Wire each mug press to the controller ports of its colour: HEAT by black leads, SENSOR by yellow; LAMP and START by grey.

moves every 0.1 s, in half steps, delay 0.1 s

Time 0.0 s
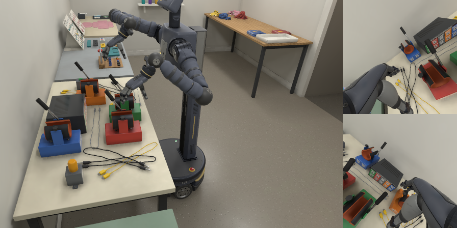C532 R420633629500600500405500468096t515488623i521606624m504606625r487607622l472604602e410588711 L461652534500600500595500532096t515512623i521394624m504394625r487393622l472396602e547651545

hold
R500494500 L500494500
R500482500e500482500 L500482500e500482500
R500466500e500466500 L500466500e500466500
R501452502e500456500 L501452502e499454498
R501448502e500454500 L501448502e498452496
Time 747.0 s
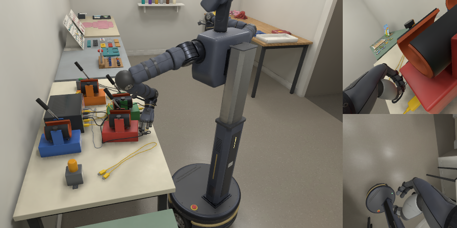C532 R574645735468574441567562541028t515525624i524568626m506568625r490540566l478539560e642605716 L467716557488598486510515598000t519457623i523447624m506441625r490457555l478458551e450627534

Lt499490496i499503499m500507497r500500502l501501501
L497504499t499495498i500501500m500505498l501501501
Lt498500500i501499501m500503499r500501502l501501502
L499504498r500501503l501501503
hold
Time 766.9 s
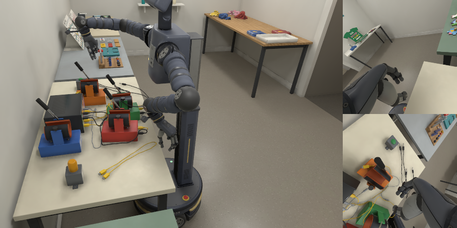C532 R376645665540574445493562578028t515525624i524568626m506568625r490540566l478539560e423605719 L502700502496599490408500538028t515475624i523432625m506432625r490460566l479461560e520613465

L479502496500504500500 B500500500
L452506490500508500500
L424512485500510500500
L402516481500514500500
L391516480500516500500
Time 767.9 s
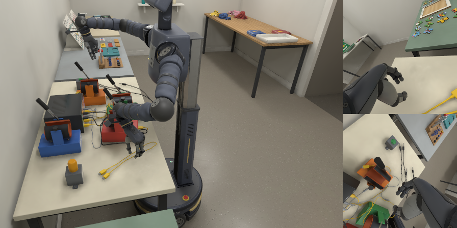C532 R376645665540574446493562578028t515525624i524568626m506568625r490540566l478539560e423605719 L456707493494599492419500559028t515475624i523432625m506432625r490460566l479461560e493628468

L391514480501516502500
L402512481501514502500
L428510485498512501500
L453506492498508501500
L479502496
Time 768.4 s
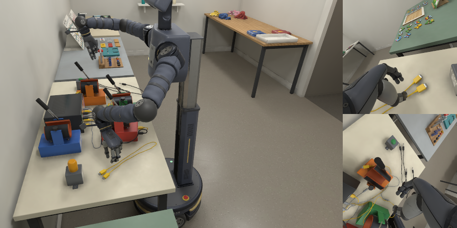C532 R376645665540574445493562578028t515525624i524568626m506568625r490540566l478539560e423605719 L434710489494600492427501568028t515475624i523432625m506432625r490460566l479461560e479631473

hold
hold
hold
L500502500
hold
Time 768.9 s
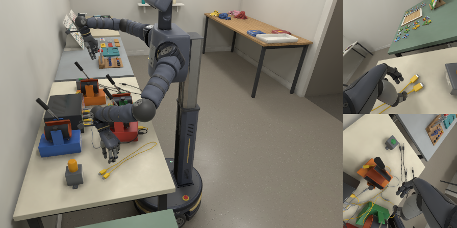C532 R376645665540574445493562578028t515525624i524568626m506568625r490540566l478539560e423605719 L433710489493599492427500568028t515475624i523432625m506432625r490460566l479461560e479631473

L500500500
hold
L499500498
L488512492500498500500
L475524487
L469534483500496500500
L469540483501494502500
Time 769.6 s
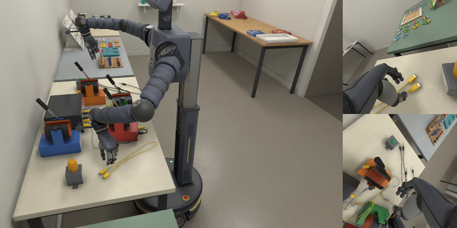C532 R376645665540574445493562578028t515525624i524568626m506568625r490540566l478539560e423605719 L430713487493599492426500567028t515475624i523432625m506432625r490460566l479461560e477633474

L479538487
L489532496
L494524502500500500500
L493520505
L492516508
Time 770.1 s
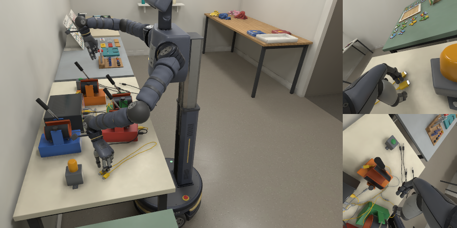C532 R376645665540574445493562578028t515525624i524568626m506568625r490540566l478539560e423605719 L425722485493599492424500565028t515475624i523432625m506432625r490460566l479461560e472637478

L492516508t500496500i500502501m500498501
L494518507t500495500i500503500m500498501
Lt500495500i500504500
L495518504t500496500i500506500m500498502
Lt500496500i500505500
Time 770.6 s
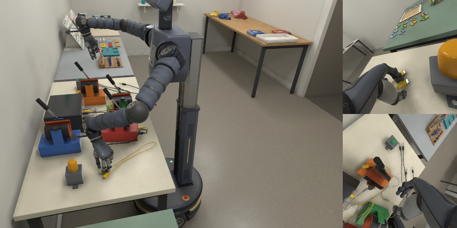C532 R376645666540574445492562578028t515525624i524568626m506568625r490540566l478539560e423605719 L424723486494599491424501565025t515471624i524432625m507429624r490460566l479461560e471638479

Li500506500m500498501
Lt500496500i500506500
Lt500496500i499507500
hold
Lt499497500i499508499
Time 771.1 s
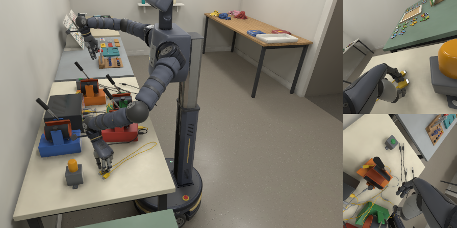C532 R377645666540574445493562578028t515525624i524568626m506568625r490540566l478539560e423605719 L425723486494599490424502565020t516465624i525433626m507427625r490460566l479461560e471638479

Li499509499
hold
Lt500499500i499509499
Li499510499
hold
Lt501495498i499509497m500503499
Lt502485494i498510496m499508498r500500497l500500498
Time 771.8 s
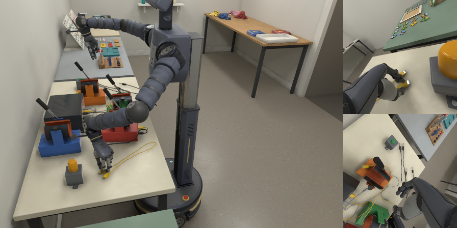C532 R377645666540574445493562578028t515525624i524568626m506568625r490540566l478539560e423605719 L424723485494599490424502565014t515461624i524438627m507428625r490460566l479461560e470638479

Lt503476489i497516494m499513496
Lt503476488i497518494m499512496r500500498l501500498
L498510505t502484492i498514495m500508497
L501500502t500500499i499505498m500503500r500500501l500500501
L506492498t500516502i500494500m500500502r500500502
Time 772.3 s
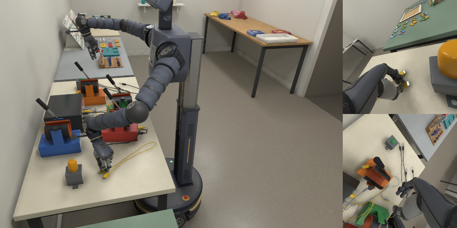C532 R376645666540574445493562578028t515525624i524568626m506568625r490540566l478539560e423605719 L424723486494599491424501565003t515455622i524440625m506433623r490460564l479461557e471638479

L508486494t500520502i500491500m500498502l500500502
L507486495t500519503i500490501r500500502
Lt500509501i500495500
Li500499500
hold
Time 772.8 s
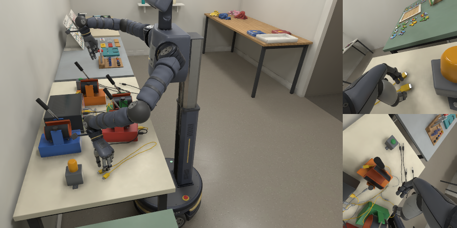C532 R376645665540574445493562578028t515525624i524568626m506568625r490540566l478539560e423605719 L425720485493599492424500565028t515475624i524431625m506432625r490460566l479461560e473636477

hold
L502500499
hold
hold
L501506502500510500500
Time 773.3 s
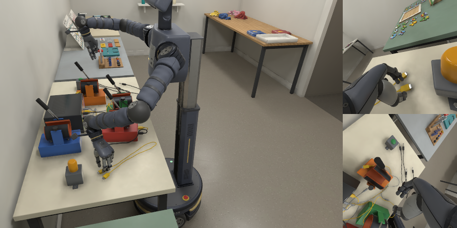C532 R376645665540574445493562578028t515525624i524568626m506568625r490540566l478539560e423605719 L425720485493599492424500565028t515475624i524432625m506432625r490460566l479461560e473636477

L502510504500520500500
L501512502500522500500
L500514500500518500500
L500514500500510500500
L501514502t500496500i500503500m500504500
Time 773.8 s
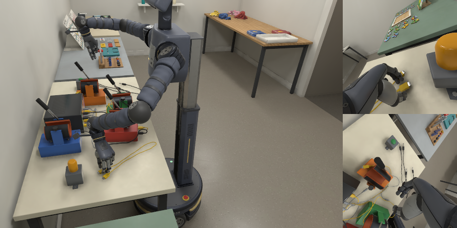C532 R376645665540574445493562578028t515525624i524568626m506568625r490540566l478539560e423605719 L426723485492599493435500576028t515475624i524432625m506433625r490460566l479461560e474636477

Lt500495500i500504500m500503501
L501510497t500495500i500504500m500503501
Lt500496500i500504500m500503501
Lt500496500i500504500m500504500
Lt500498500i500504500m500503501
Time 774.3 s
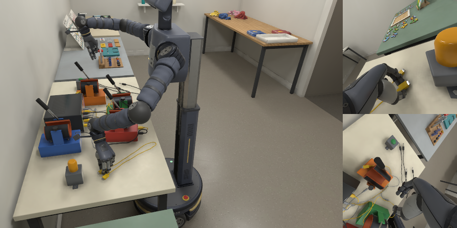C532 R376645665540574445493562578028t515525624i524568626m506568625r490540566l478539560e423605719 L426725485492599493435500576016t515470625i524437625m506439625r490460566l479461560e474637477

Lt500501500i500504500m500498501
Lt500493498i499502499m500502499r500500499
Lt502480494i498506498m500507497r500500497l500500498
Lt503470488i498511495m500513494
Lt504470487i498514495m499514494r500500497l501500497
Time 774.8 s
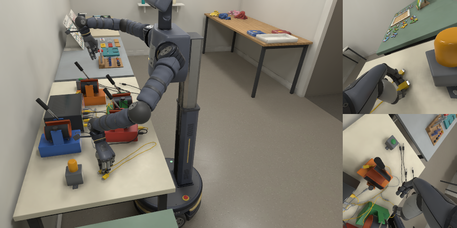C532 R376645665540574445493562578028t515525624i524568626m506568625r490540566l478539560e423605719 L426725485492599493436500576013t515467624i523439625m506440624r490460565l479461558e474637477

Lr500500497l501499497
Lm499515494r500500497
L501498502t503472488i498515495r500500497l500500498
L499478503500502500500r500500497l500500498
L495456509500506500500
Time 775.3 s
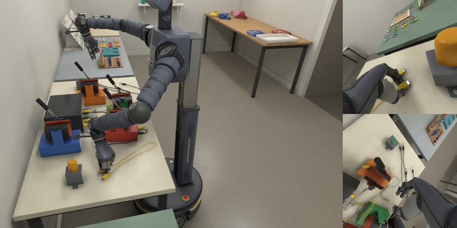C532 R376645665540574445493562578028t515525624i524568626m506568625r490540566l478539560e423605719 L426724485492599493436500577012t516466624i524439625m507440625r490460560l479460555e474637477

L485446531501518502500m498515492r500499497l500499498
L472446556500532500500
L461456580500548500500
L450470600500558500500r499499499l500499499
L447488608500562500500
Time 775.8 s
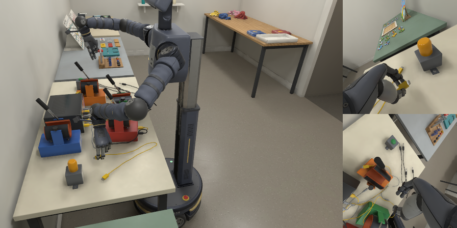C532 R376645665540574445493562578028t515525624i524568626m506568625r490540566l478539560e423605719 L417711502490599497466500594012t515467624i524439625m506440625r490459557l479459552e467633479

L447500608500564500500
L449506603500560500500r500498499l500499499
L454508594500554500500
L466508572500542500500
L476506545501528502500
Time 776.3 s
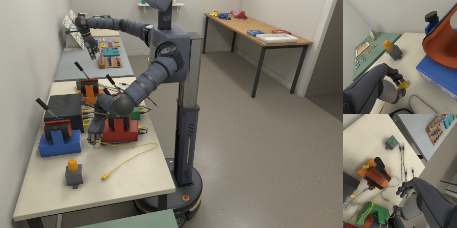C532 R376645665540574446493562578028t515525624i524568626m506568625r490540566l478539560e423605719 L405712527490600502514500599012t515467624i524439625m506440625r490457556l478458551e455635488

L489504520
L498502505501504502500
L502500499
hold
hold
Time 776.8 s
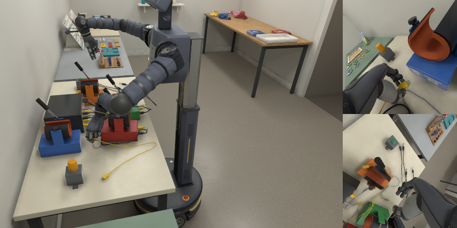C532 R376645665540574445493562578028t515525624i524568626m506568625r490540566l478539560e423605719 L403712531490599503523500597012t515467624i524439625m506440625r490457556l478458551e452636491

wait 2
L491494495500480500500e485494511
L480490494500460500500e467486525
L469500509501450502500e459502546
L466516528501448502500e458522564
L473528549500460500500e456520574
